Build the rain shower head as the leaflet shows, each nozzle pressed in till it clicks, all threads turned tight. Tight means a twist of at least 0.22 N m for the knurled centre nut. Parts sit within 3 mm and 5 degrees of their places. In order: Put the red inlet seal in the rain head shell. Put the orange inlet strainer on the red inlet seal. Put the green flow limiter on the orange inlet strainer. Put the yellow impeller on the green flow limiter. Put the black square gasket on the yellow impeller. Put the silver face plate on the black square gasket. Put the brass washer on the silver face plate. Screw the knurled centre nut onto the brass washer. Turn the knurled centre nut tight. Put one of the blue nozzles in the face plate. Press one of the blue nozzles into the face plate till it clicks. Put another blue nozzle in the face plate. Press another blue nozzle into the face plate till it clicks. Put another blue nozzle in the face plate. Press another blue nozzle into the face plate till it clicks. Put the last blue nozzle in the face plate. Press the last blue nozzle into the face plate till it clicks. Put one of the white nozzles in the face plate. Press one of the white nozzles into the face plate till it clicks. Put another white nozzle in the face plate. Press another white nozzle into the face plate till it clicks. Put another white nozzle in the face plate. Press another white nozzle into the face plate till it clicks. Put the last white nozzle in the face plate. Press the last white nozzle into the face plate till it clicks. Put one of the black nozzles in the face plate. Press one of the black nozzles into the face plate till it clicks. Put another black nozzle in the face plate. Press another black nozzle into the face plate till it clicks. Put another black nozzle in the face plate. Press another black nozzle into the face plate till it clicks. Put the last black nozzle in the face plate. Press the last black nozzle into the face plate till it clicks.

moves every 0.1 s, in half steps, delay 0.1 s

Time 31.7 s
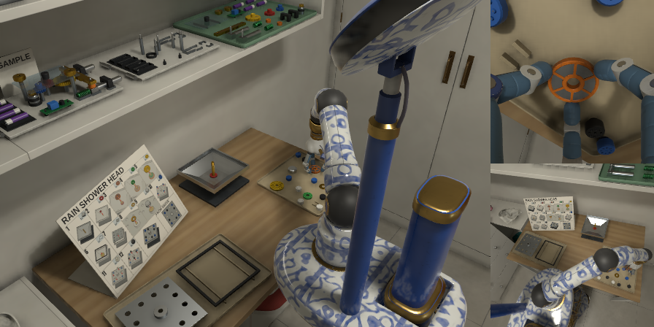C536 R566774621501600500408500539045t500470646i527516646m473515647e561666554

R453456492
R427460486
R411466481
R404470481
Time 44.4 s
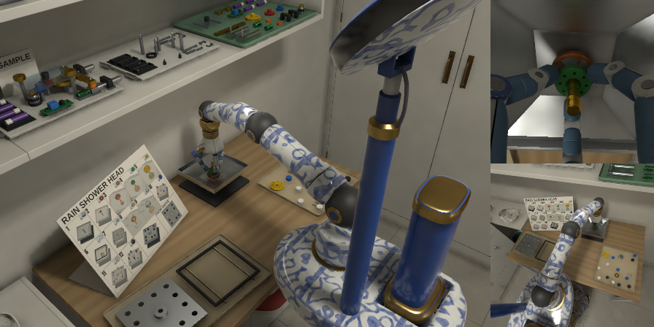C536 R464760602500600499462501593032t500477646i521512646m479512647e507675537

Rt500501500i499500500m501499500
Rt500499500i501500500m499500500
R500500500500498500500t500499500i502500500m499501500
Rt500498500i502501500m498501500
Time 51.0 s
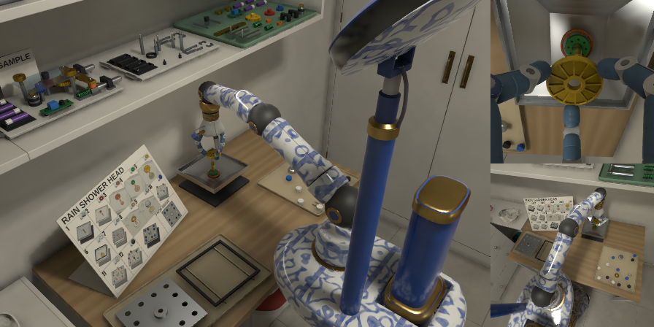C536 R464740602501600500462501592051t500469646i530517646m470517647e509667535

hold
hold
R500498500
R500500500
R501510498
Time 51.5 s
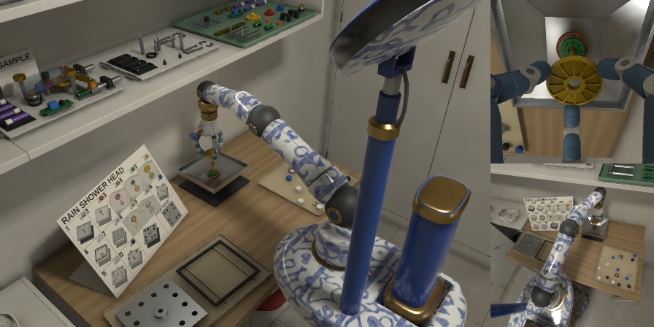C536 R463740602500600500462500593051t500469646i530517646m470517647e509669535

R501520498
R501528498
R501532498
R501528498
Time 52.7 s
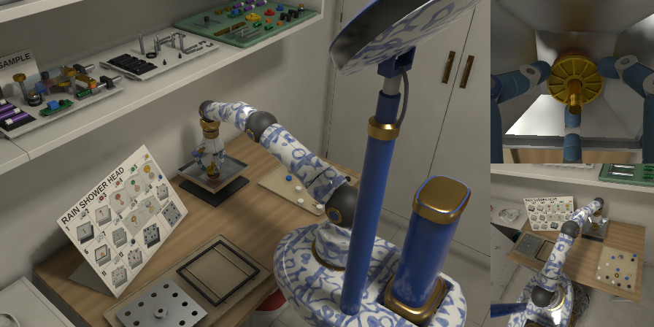C536 R464759602500600500462500593051t500469646i531517647m471517646e507674536

Rt500499500i501500500m500501500
R500498500500498500500t500499500i501501500m499501500
Rt500498500i502501500m499501500
Rt500497500i502501500m498501500
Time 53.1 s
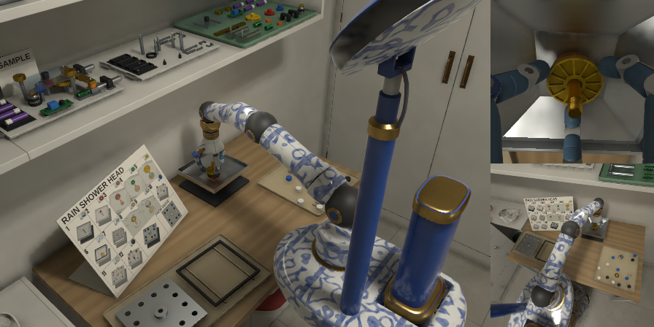C536 R464759602500600500462500592054t500468647i532517647m469518647e507675537

Rt500494500i504502500m496502500
Ri502502500m498501500
Ri500501500
R501490498
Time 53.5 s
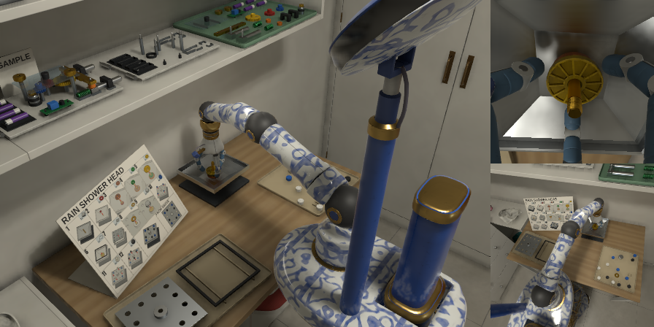C536 R464759602500600500462500592062t500462647i535519647m467520647e507675537

R501478498t500499500
R500458500
R500438500
R500438500
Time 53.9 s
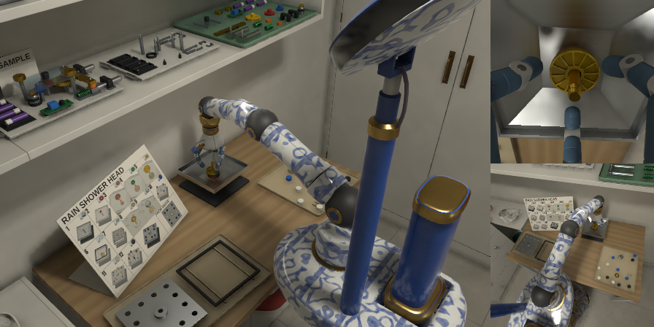C536 R464753602500600500461500592062t500461647i534519647m467520647e508672536

R500456500
R500476500
hold
hold
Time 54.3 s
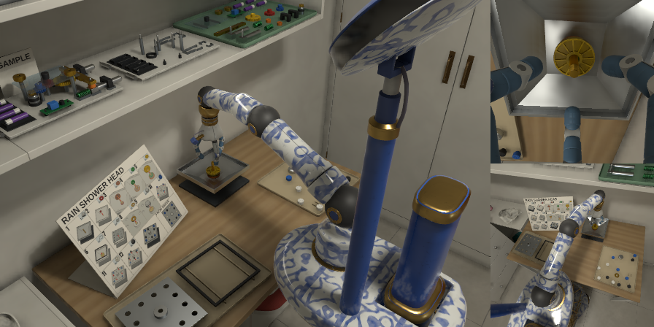C536 R464744601500600500462500592062t500461647i534519647m467520647e509669535

hold
Rt500499500i501501500m498501500
Rt500485502i512508502m487507502
Rt500458498i534520498m465520498
Rt500445488i551530487m449529488
Rt500449479i548527480m452527480
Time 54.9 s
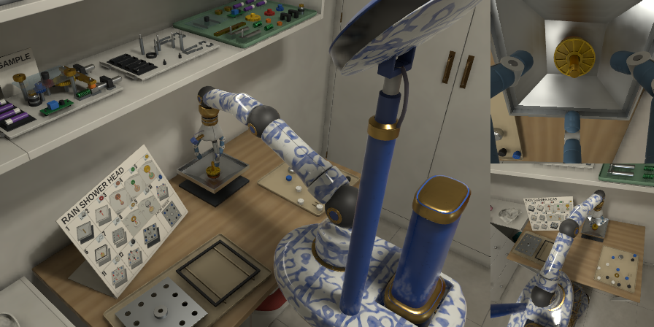C536 R464744601500600500462500592095t500443649i548528649m453528649e509669535

Rt500469482i530517482m470517482
Rt500488491
Rt500490492
Rt500493493
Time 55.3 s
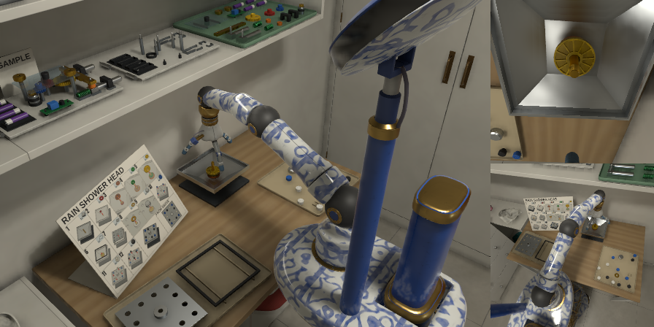C536 R464744601500600500462500592142t500397633i594554630m406554630e509669535

Rt500498498i501501499
R501500496t500512510i495497504m505497504
R502500484500496500500i489494507m510494507
R504502465500490500500i489494508m511494508
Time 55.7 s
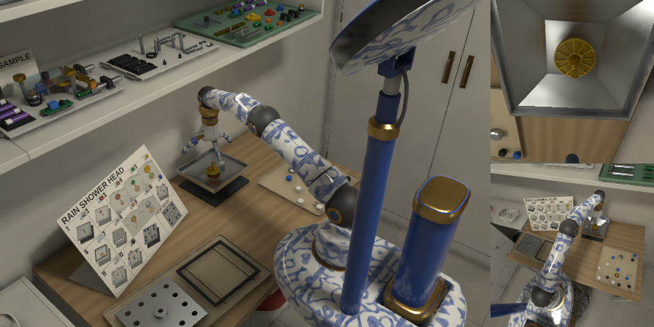C536 R464745601500600500462500592142t500393630i594554630m407554630e509668535

R507504439500482500500t500507505i490494508m510494508
R510506419500476500500t500506504i495497504m506497504e500426442
R511506405501474498500t500506504i495497504m505497504
R511508397501472498500t500505503i495497503m504498503
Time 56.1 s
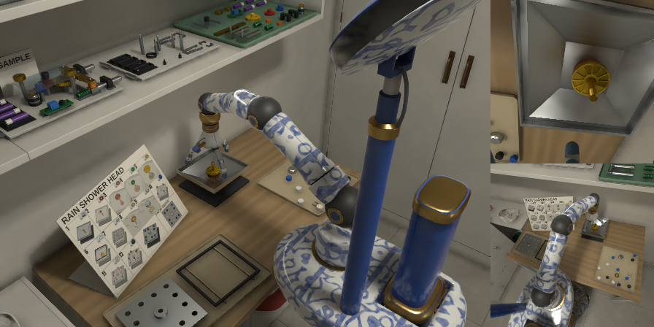C536 R465746589500600500450500587142t500406639i582547639m419547639e509656526

R513508396498470499500t500502501m504498503
R514508397498470499500i499500501m501499501
R513510399498470499500i499499501m503499501
R511510397498470499500t500504502i495497503m506497503
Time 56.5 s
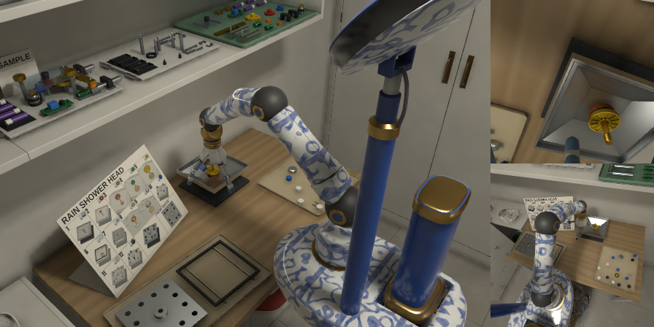C536 R467748567500600501432499573142t500410642i577545642m423545642e512642513

R511508397498470499500t500499500i499500500m501500500
R511508397498472499500t500503501i496498502m504498502
R511508397498472499500t500499500i502501499m497501499
R511508397498472499500
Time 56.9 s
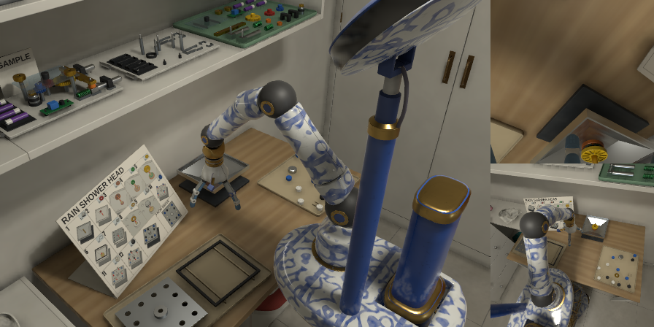C536 R470750544499600501417499556142t500411643i575544643m426543644e516634503

R513508396498470499500
R513510399498470499500
R511510397498470499500
R511508397498470499500
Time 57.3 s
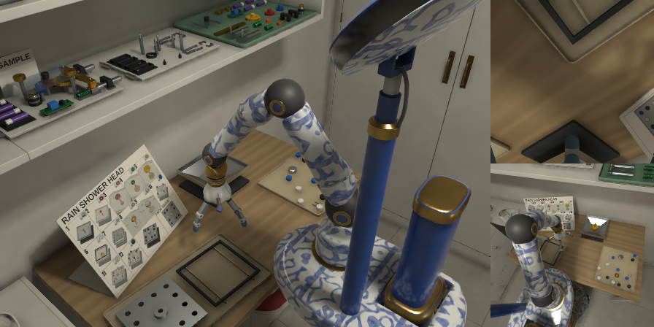C536 R472752522500600501407499536142t500411643i576544643m423544643e520629494

R511508397498470499500
R512510403500472500500
R510508412500476500500
R509506426498480499500
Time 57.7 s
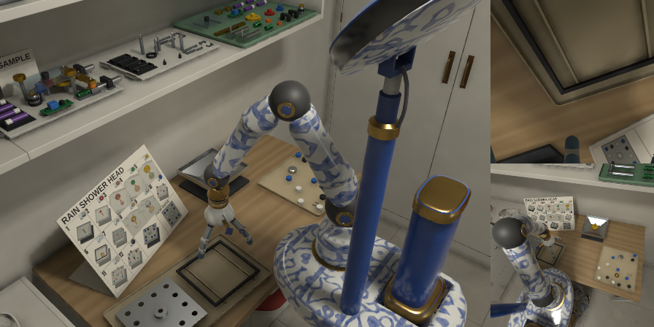C536 R475754499500600501401500515142t500411643i577544643m423544643e522626486

R505504451497486500500
R502502474497492500500
hold
R500500497500498500500
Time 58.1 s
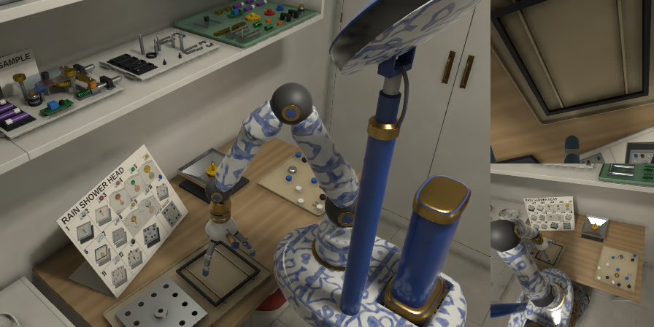C536 R476755488500600500400500503142t500411643i577544643m423544643e522625482

hold
hold
R500508503
R500520503
